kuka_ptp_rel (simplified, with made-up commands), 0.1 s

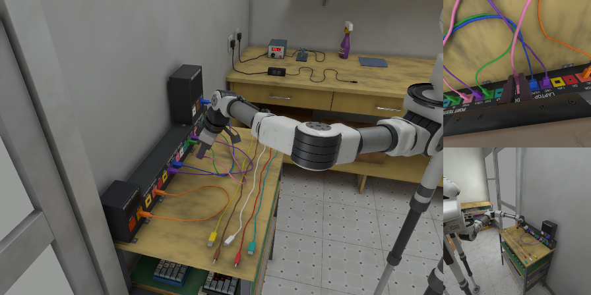R joints -47 100 97 95 -82 -68 -52, 864 -3 83, 38 0 -92, -1 100 0, 10. Torso joints 592. Base. Camera 525 847 721, 25 -79 -56, -96 -29 -2

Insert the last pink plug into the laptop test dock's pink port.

PTP_REL {A1 1.53, A2 -0.92, A3 0.55, A4 -2.90, A5 0.17, A6 0.52, A7 1.31}
GRIP(0.0)
